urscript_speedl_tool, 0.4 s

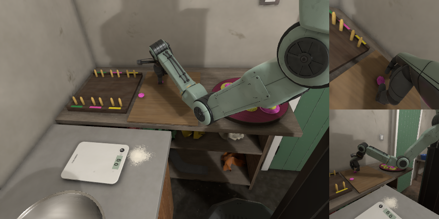R -71 607 946, 1 100 0, 1 0 100, 21, tips 22 28 129, 23 84 130, 8 52 90, -13 48 79. Base. Camera 642, -5 66 75, 100 8 0

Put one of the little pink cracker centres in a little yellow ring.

speedl(in_tool([-0.001, -0.001, 0.017, 0.00, 0.01, -0.01]), a=5)
rq_move(208)
set_thumb([0.000, 0.000, 0.000])
set_index([0.000, 0.000, 0.000])
set_middle([0.000, 0.000, 0.000])
set_ring([0.000, 0.000, 0.000])
set_base([0.000, 0.000, 0.000])
